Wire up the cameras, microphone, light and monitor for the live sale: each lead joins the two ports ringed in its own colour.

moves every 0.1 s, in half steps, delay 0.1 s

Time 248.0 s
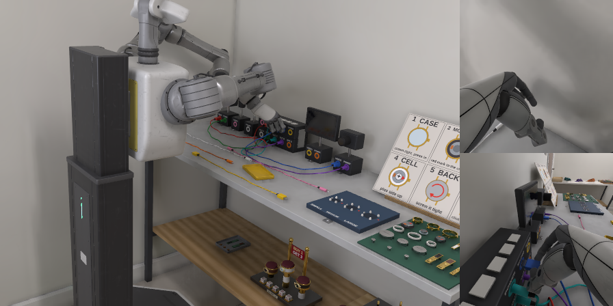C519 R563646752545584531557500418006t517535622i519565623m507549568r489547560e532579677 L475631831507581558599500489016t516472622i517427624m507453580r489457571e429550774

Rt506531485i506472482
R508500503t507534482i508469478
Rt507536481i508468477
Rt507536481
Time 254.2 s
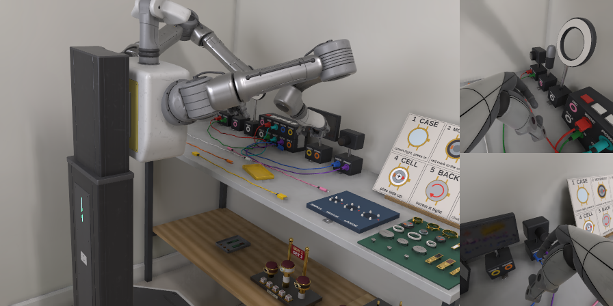C519 R586631689506581558599500489022t515524622i517577624m507547580r489544571e576548590 L529636761552581527545501411007t517466622i518433624m507453580r489457572e462544759

L547544436500528500500
L540550444500524500500
R498498499 L532546456499520497500
L522536467499514497500
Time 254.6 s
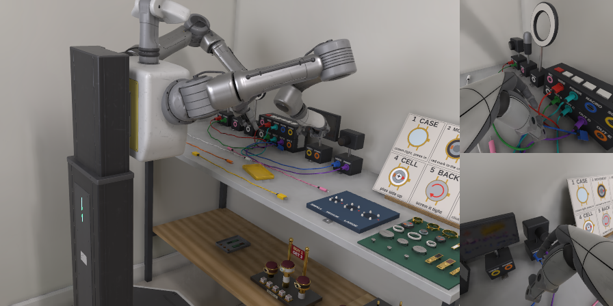C519 R586631689506581558599500489022t515524622i517577624m507547580r489544571e576548591 L539646747555582516526501404007t517466622i518433624m507453580r489457572e472550755

L510520482
L502506494500504500500
hold
L497498501500500500500
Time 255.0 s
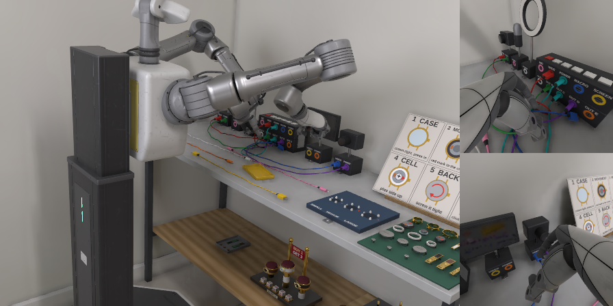C519 R586631689506581558599500489022t515524622i517577624m507547580r489544571e576548591 L542650744557581513521500402007t517466622i518433624m507453580r489457572e474553754

hold
hold
R497498501 L496498501
R497500503 L495498502
hold
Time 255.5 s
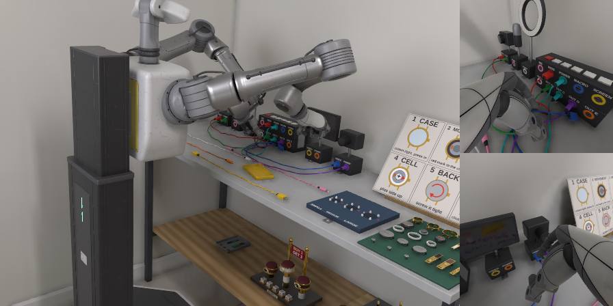C519 R586631689506581558599500489022t515524622i517577624m507547580r489544571e576548591 L542650744557581513522500402007t517466622i518433624m507453580r489457572e474553754

hold
hold
L516504510500506500500t500499500
L535508516500510500500
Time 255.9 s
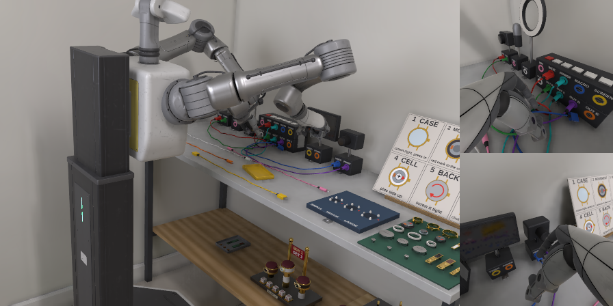C519 R586631689506581558599500489022t515524622i517577624m507547580r489544571e576548591 L543650745557581512520500402007t517466622i518433624m507453580r489457572e474553754

L542512519500512500500
R498498499 L540512518498512499500
L530518512499510497500
L517524506
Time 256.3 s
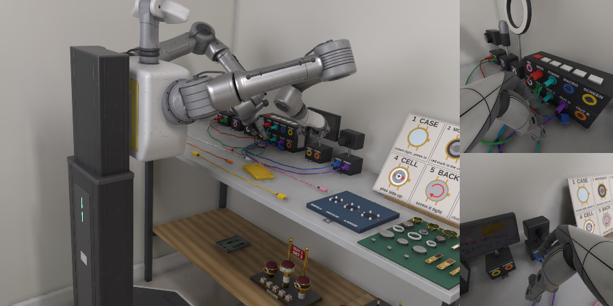C519 R586631689506581558599500489022t515524622i517577624m507547580r489544571e576548591 L551653748557582507513500401006t517465622i518433624m507453580r489457572e475556755

L508528503e518524491
L506526500500500500500e515520493
L503514499
L498504499
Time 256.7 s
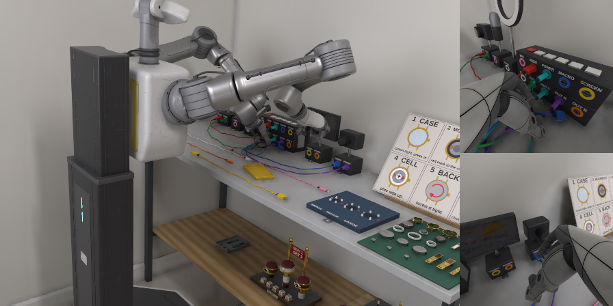C519 R586631689506581558599500489022t515524622i517577624m507547580r489544571e576548591 L553659749558581507512500401006t517465622i518433624m507453580r489457572e477560754

Li500501500
hold
Lt500498500i500502500
Lt501495500i501505500
hold
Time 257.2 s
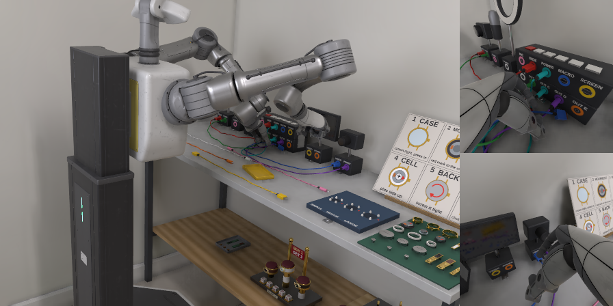C519 R586631689506581558599500489022t515524622i517577624m507547580r489544571e576548591 L553659749558581507512500401003t517464622i519435624m507453580r489457572e477560754

Lt501495500i501505500
Lt501495500i500505500
Lt501495500i500505500
Lt501495500i500505500
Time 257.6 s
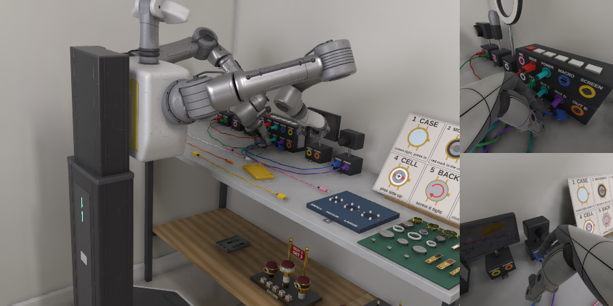C519 R586631689506581558599500489022t515524622i517577624m507547580r489544571e576548591 L553659749558581507512500401000t518457622i519441624m507453580r489457572e477560754

Lt501495500i501505499
L498496499t501495500i501506499
L498490499t501494500i501506498
L498480499t501494497i501507496m500500499r500500499
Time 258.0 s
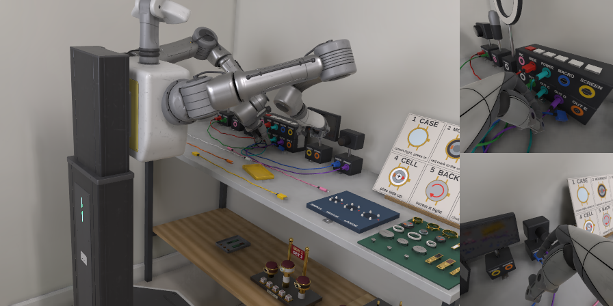C519 R586631689506581558599500489022t515524622i517577624m507547580r489544571e576548591 L553659749558581507512500401000t518456624i520442626m507453580r489457572e477559754

L494472500t501489495i502511493m500500497r500500497
L486466497t502486493i503515491m500500496r500500497
L481464494500496500500t502486494r500500497
L476466490500492500500t502486494i503514492m500500497r500500497
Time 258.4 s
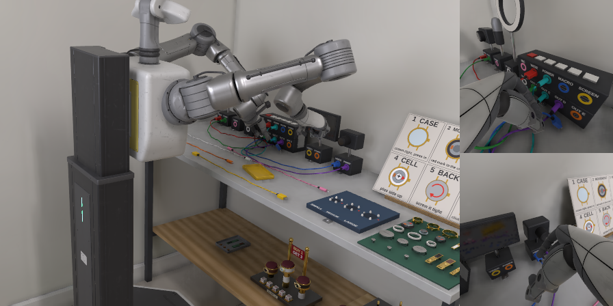C519 R586631689506581558599500489022t515524622i517577624m507547580r489544571e576548591 L551652748558581507513500401000t519455624i519443625m507453577r489457568e474555754

L474472485500488500500t502486494m500500497r500500497
L473480480500486500500t502486494m500500497r500500497
L475486479500484500500t502486494m500500497r500499497
L479490482500486500500t502486494m500500497r500499497
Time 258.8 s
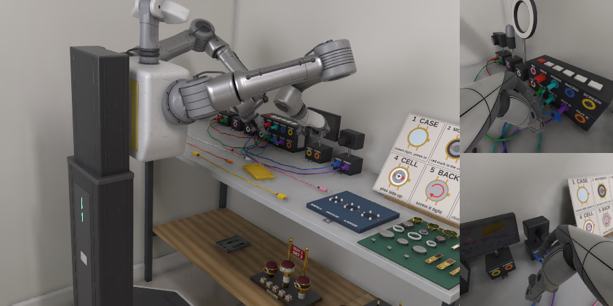C519 R586631689506581558599500489022t515524622i517577624m507547580r489544571e576548591 L546648745557581513522500403000t519456624i519443625m507453573r489456564e475552753

L487492489500492500500t502486494m500500497r500499497
L493496496t502486494m500500497
Lt502486494m500499497r500499498
Lt502486494
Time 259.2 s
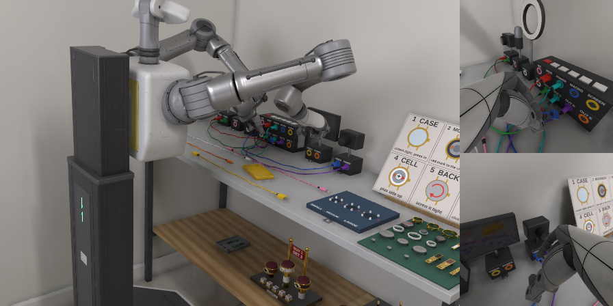C519 R586631689506581558599500489022t515524622i517577624m507547580r489544571e576548591 L544647743556581515526500403000t519456624i519443625m507452569r489455561e475551752

Lt502486494r500498499
L496498499500498500500t502486494
L483498494500490500500t502486494
L470496490500482500500t502486494
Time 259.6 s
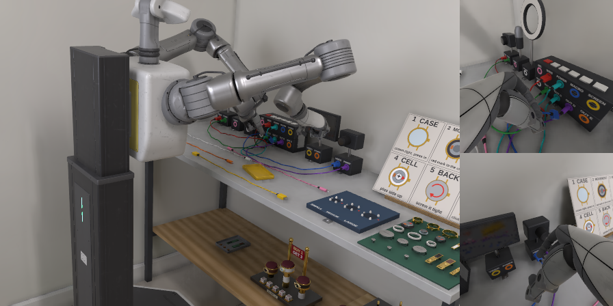C519 R586631689506581558599500489022t515524622i517577624m507547580r489544571e576548591 L542647743555581517530500405000t519455624i519443625m507452568r489453560e476552752

L460496486500478500500t502486494
L456496485500476500500t502486494
L454496486500476500500t502486494
L456496487500476500500t502486494
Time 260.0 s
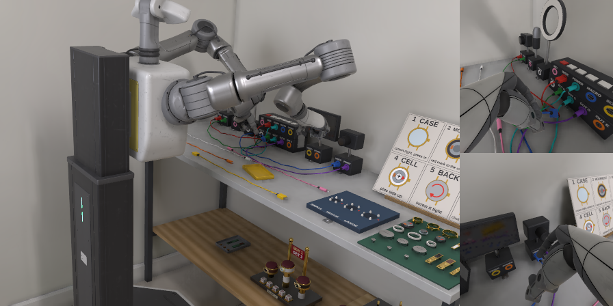C519 R586631689506581558599500489022t515524622i517577624m507547580r489544571e576548591 L534646741552581526544500410000t519455624i519443625m507452568r489453560e477552751

L460498495500476500500t502486494
L463502502500474500500t502486494
L466504512500474500500t502486494e501510503
L469506517499476502500t502486494
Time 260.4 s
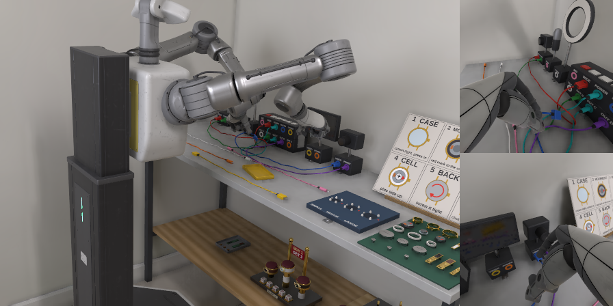C519 R586631689506581558599500489022t515524622i517577624m507547580r489544571e576548591 L527647741547581535560500420000t519455624i519443625m507452568r489453560e478554751

L471506522499476502500t502486494
L473508525500474500500t502486494
L473508525500476500500t502486494
L471508524502476501500t502486494
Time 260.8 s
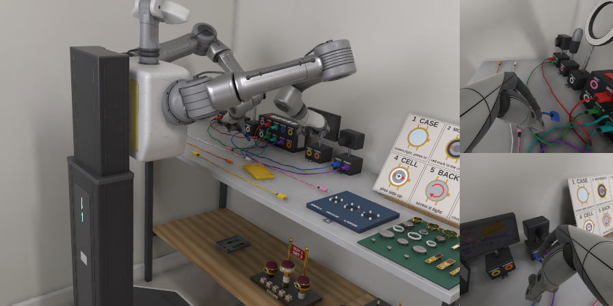C519 R586631689506581558599500489022t515524622i517577624m507547580r489544571e576548591 L520649747539582543574500433000t519455624i519443625m507452568r489453560e476556754

L471506524502476501500t502486494
L473506525500474500500t502486494
L473506525500474500500t502486494
L471508524500476500500t502486494
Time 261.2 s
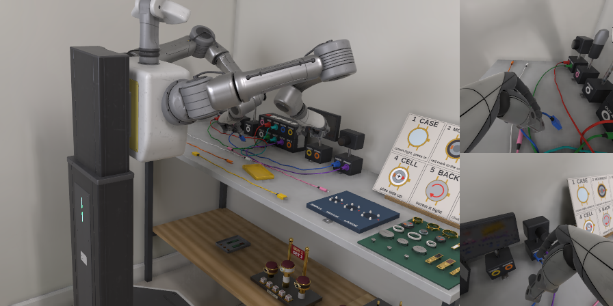C519 R586631689506581558599500489022t515524622i517577624m507547580r489544571e576548591 L514650753530581550586500448000t519455624i519443625m507452568r489453560e474559756

L473506525500476500500t502486494
L473508523500476500500t502486493
L473520516500478500500t502486493
L476534509500484500500t502486494
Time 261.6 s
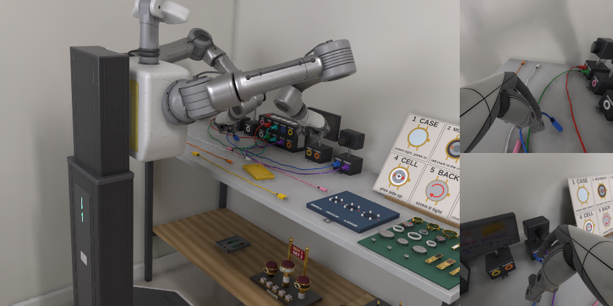C519 R586631689506581558599500489022t515524622i517577624m507547580r489544571e576548591 L509653757522581554592500461000t519455624i519443625m507452568r489453560e471563759

L483540501500490500500t502486494
L490542492t502486494
L494540487t502486494
L494536487t502486494
